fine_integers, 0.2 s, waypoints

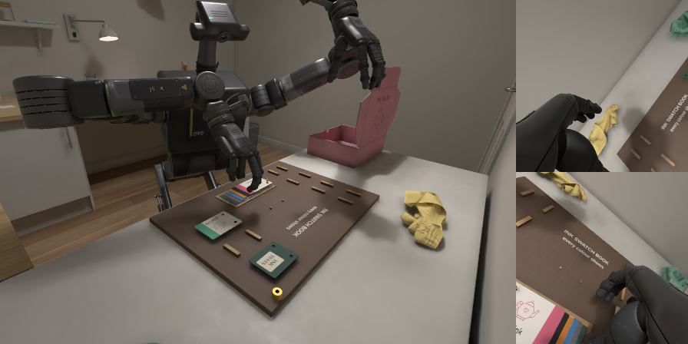R 505 -45 836, 1 -1 -100, 94 34 0, 51, tips 15 14 124, 24 80 125, 7 80 126, -10 40 66, -22 39 59. L 542 209 1067, 0 0 -100, -100 0 0, 96, tips 15 12 123, 21 -106 124, 4 -106 125, -13 -107 122, -28 -104 102. Camera 1016 -289 1121, -79 44 -42, 47 88 4
50499,-4452,83648,17948,25627,-87,5134,1522,1363,12424,2381,7998,12547,665,7996,12564,-983,3978,6598,-2161,3898,5932,54180,20893,106707,22199,-22178,-10,9600,1505,1201,12308,2108,-10565,12424,398,-10619,12530,-1253,-10691,12154,-2813,-10436,10222

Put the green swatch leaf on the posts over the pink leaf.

53804,-8546,83219,17994,25621,9,5131,1509,1392,12422,2376,7993,12548,661,7978,12564,-993,3989,6553,-2142,3898,5934,54141,20966,106722,22209,-22186,-8,9600,1505,1202,12308,2108,-10565,12424,399,-10619,12530,-1253,-10691,12154,-2813,-10436,10222
